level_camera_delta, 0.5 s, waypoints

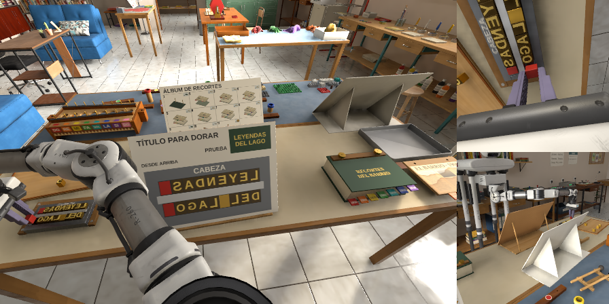R -607 534 286, -1 100 1, 14 1 -99, 19. Base. Head -8 43. Camera 597, 0 69 73, 100 0 0

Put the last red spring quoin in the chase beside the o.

R500519505500500499481 B500500500
